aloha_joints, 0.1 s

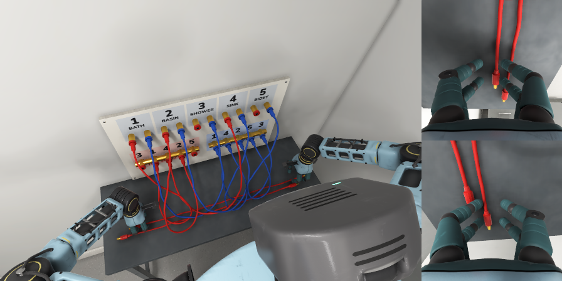R joints 77 68 -114 98 78 -55 41, 411 -360 24, 0 0 -100, 100 -9 0, 28, tips 19 -22 131, 19 22 131, -19 22 131, -19 -22 131. L joints 62 66 -96 104 70 -63 44, 404 312 25, 0 0 -100, -100 -2 0, 28, tips 19 22 131, 19 -22 131, -19 -22 131, -19 22 131. Torso joints 834. Base. Camera 53 144 970, 55 -18 -82, -29 -96 1
[1.087, 1.151, -1.680, 1.808, 1.215, -1.091, 0.775, 0.25, 0.019, 0.022, 0.131, 0.019, -0.022, 0.131, -0.019, -0.022, 0.131, -0.019, 0.022, 0.131, 1.347, 1.185, -1.992, 1.718, 1.364, -0.964, 0.708, 0.25, 0.019, -0.022, 0.131, 0.019, 0.022, 0.131, -0.019, 0.022, 0.131, -0.019, -0.022, 0.131, 0.834, 0.000, 0.000, 0.000]

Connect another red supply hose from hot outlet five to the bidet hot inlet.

[1.062, 1.129, -1.687, 1.775, 1.199, -1.061, 0.777, 0.25, 0.019, 0.023, 0.132, 0.019, -0.023, 0.132, -0.019, -0.023, 0.131, -0.019, 0.022, 0.131, 1.316, 1.159, -1.997, 1.683, 1.358, -0.930, 0.709, 0.26, 0.019, -0.023, 0.131, 0.019, 0.022, 0.131, -0.019, 0.023, 0.131, -0.019, -0.022, 0.131, 0.834, 0.000, 0.000, 0.000]
